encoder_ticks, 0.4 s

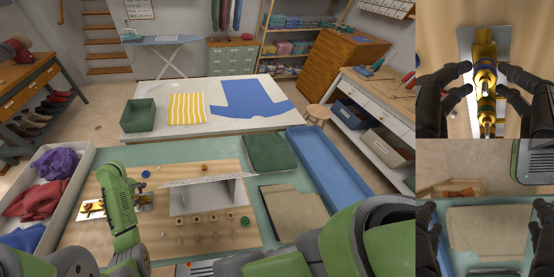R joints 85 -50 86 73 126 140 -49, 106 -496 186, 0 0 -100, 0 100 0, 126, tips 18 -74 147, 18 74 147, -18 74 147, -18 -74 147. L joints 21 -5 16 99 124 142 103, 411 323 88, 0 0 -100, -100 2 0, 33, tips 19 25 146, 18 -24 146, -18 -25 146, -18 24 146. Torso joints 829. Base. Camera 108 -8 852, 64 -7 -76, -10 -99 0
3017,1481,3023,2880,3479,3645,1486,126,18,-74,147,18,74,147,-18,74,147,-18,-74,147,2284,1995,2225,3174,3464,3662,3217,33,19,25,146,18,-24,146,-18,-25,146,-18,24,146,829,0,0,2048

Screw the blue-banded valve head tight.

3017,1481,3023,2880,3479,3645,1486,126,18,-74,147,18,74,147,-18,74,147,-18,-74,147,2286,2030,2161,3212,3450,3685,3810,33,19,25,146,18,-24,146,-18,-25,146,-18,25,146,829,0,0,2048
